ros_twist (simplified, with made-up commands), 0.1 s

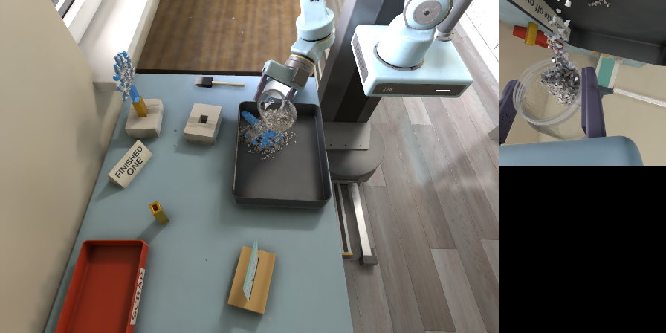R 396 -421 114, 69 -37 -62, 12 90 -41, 61. Base. Camera 865 -498 614, -51 0 -86, -2 100 1

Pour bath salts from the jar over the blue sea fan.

twist: {linear: {x: 0.000, y: 0.041, z: -0.001}, angular: {x: 0.00, y: 0.00, z: 0.00}}
gripper: {position: 0.052}
cmd_vel: {linear: {x: 0.000, y: 0.000}, angular: {z: 0.00}}
